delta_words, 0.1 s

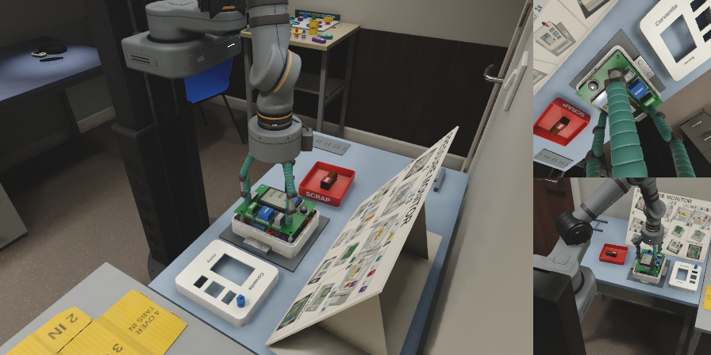R 11 514 593, 0 100 -1, -53 -1 -85, 99. Base. Camera 588, -1 60 80, 100 1 0

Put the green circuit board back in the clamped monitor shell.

R down 5 close 16 B500500500
